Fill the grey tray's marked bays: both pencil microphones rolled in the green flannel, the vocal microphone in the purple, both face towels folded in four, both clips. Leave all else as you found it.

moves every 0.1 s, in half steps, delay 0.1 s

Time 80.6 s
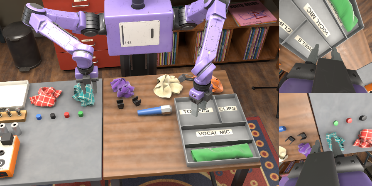C546 R439760506500600500400500491039e378696560 L557761475500599488431491428045e578681557

L455498552505544493500
L453500550505544495500
L453500548505542495497e512480534
L451504546506542497500
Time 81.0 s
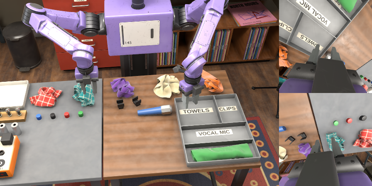C546 R439760506500600500400500491039e378696560 L549760485501599490414495449041e578677561

L449504546505544497500
L445504547504544499500
L439504548504546499496
L437506548506548499500
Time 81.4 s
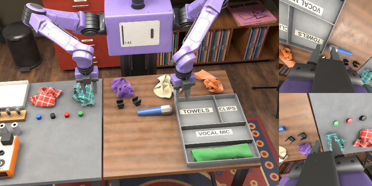C546 R439760505500600500400500491039e378696560 L539760495501600492403499476038e579676563

L435508548506548499500
L433510549504548499500
L431510549504548499497e497494508
L429510551504548499500
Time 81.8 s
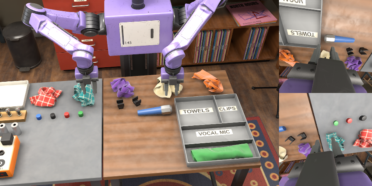C546 R439760505500600500400500491039e378696560 L528760503500600495400500503034e578675563

L429510551504548499500
L429512551504546499500
L431512551504544499496
L431512549504542501500
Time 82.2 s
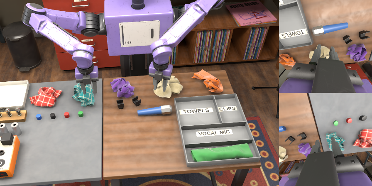C546 R439760505500600500400500491039e378696560 L516762512500600497405501531031e575676562

L433514549504540501500
L435516550504536501500
L437516550504534499496e472496496
L436524552502532500500
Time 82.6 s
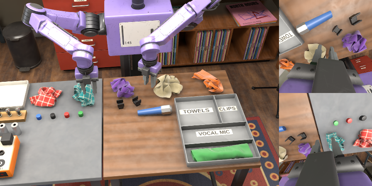C546 R439760506500600500400500491039e378696560 L506763520500600498414501551027e570676560

L436536554502530500500
L436548556502528500500
L438554554502524500497
L447550547500520500500
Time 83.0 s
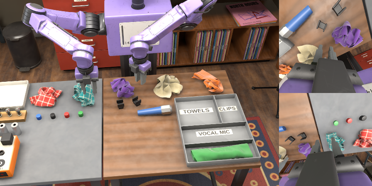C546 R439760506500600500400500491039e378696560 L494769531501600500426501567023e563677557

L461540535500514502500
L477526519500508502500
hold
hold
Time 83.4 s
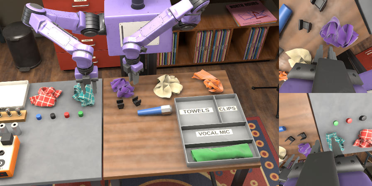C546 R439760506500600500400500491039e378696560 L487775538501600499433501574020e556678555

hold
L500502498
hold
L500506500500504500500
L500512502500512500500e502500498
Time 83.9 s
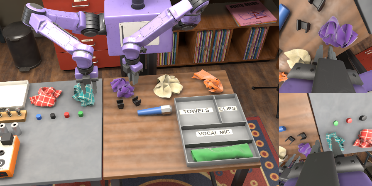C546 R439760506500600500400500491039e378696560 L486776538500600500433500574020e555678555

L499524506502522500500
L499534508502530500500
L499542508502530500500
L497546506500526500500
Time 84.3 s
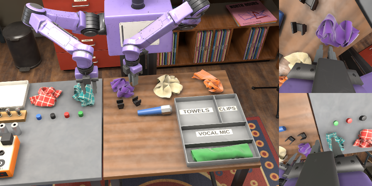C546 R439760505500600500400500491039e378696560 L486780539500600500443500582020e556680552

L497546504500518500500
L498544502
L498534500500504500497
L498522498
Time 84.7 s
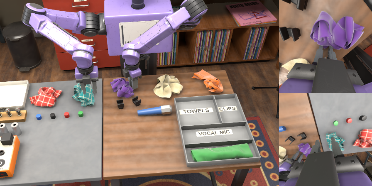C546 R439760506500600500400500491039e378696560 L486786540500600500452500588020e553684549

hold
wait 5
L500504498
L500506498
L500508498
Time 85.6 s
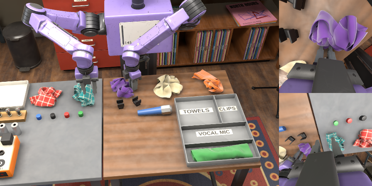C546 R439760506500600500400500491039e378696560 L486789540500600500452500588017e552684548

L500510498
L500510498
hold
L500508498
L500508498502500500495
hold
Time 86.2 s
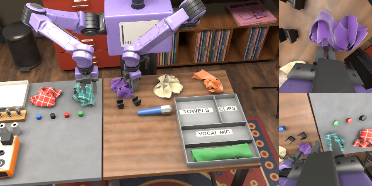C546 R439760506500600500400500491039e378696560 L486789540500600500452500588017e552684548

L500506498
hold
L500506498500500500497
L500508498
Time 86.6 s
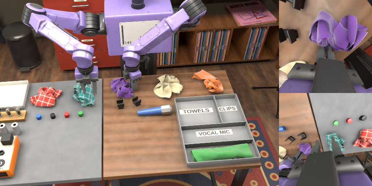C546 R439760506500600500400500491039e378696560 L486789540500600500452500588012e552685548

hold
hold
L500506498500498498497
hold
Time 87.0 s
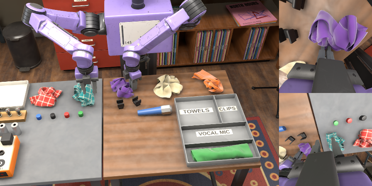C546 R439760506500600500400500491039e378696560 L486789540499600500452500588008e552685548

L501506496500500498506
hold
L501508496502500500497
L500508498502500500497
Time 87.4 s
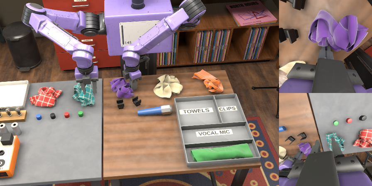C546 R439760506500600500400500491039e378696560 L486789540500600500452500588006e552684548

L500506498
hold
hold
L500508498
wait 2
L505494497
L506482497
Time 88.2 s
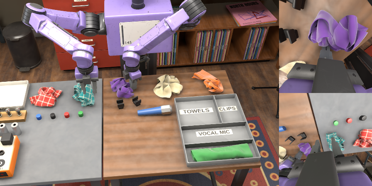C546 R439760506500600500400500491039e378696560 L486789540500600500452500588001e552685548

L512464498500498500500
L515450496
L517444496
L517446494
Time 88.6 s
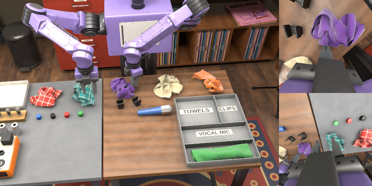C546 R439760505500600500400500491039e378696560 L488784540500600500452500588001e555682550

L519448491e537476527
L522448487e539478527
L522446485e540480530
L524444483e538480531
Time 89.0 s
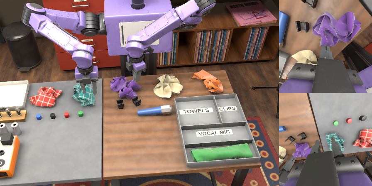C546 R439760505500600500400500491039e378696560 L491773539500600500452500588001e562679554

L524444483e536480531
L524446483e534482531
L523452483e530484530
L521454483e527486528
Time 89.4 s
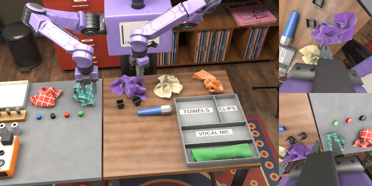C546 R439760505500600500400500491039e378696560 L495763536500600500452500587001e569677557

L519460482
L516466484
L514476488
L509486491
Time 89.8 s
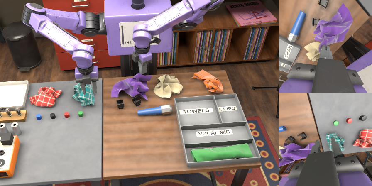C546 R439760505500600500400500491039e378696560 L499756534500600500452500588001e573676560

L505494495
hold
hold
hold
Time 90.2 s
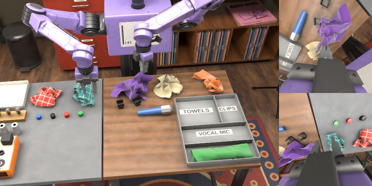C546 R439760506500600500400500491039e378696560 L499755533500600500452500587001e574676561

hold
hold
hold
hold
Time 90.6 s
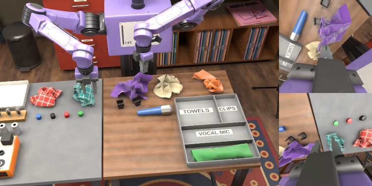C546 R439760506500600500400500491039e378696560 L499755533500600500452500587001e574676561

hold
hold
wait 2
R502504498500498500500
R504504501500494500500
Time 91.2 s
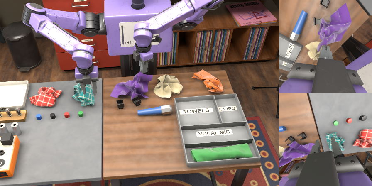C546 R439760506500600500400500491039e378696560 L499755533500600500452500587001e574676561

R506504503500488500500
R507506505500482500500
R511506510502476500500
R513508512502472500497
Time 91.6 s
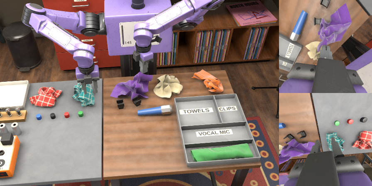C546 R440760506500600499401500485039e378697560 L499755533500600500452500587001e574676561

R516508514500466500500
R518510517500462500500
R520510519500460500500
R520510519500458500497e487514508
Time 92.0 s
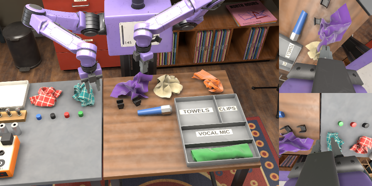C546 R442761510500600500407500464036e378697559 L499755533500600500452500587001e574676561

R520510519500454500500
R519510521500452500500
R519512521502452500500
R519512521502454500500
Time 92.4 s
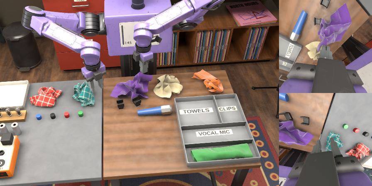C546 R445762513500600499417499444033e377699558 L499755533500600500452500587001e574676561

R520512519502454500500
R520512519500456500497
R518512517500458500500
R516512516500460500500e490514503
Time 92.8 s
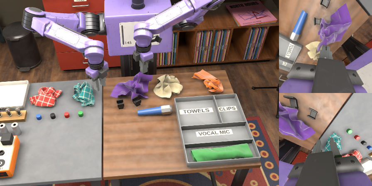C546 R449764517499600500438500421030e378700557 L499755533500600500452500587001e574676561

R514512514500462498500
R514514514502462498500
R515514512500460500500
R515516512500460500500
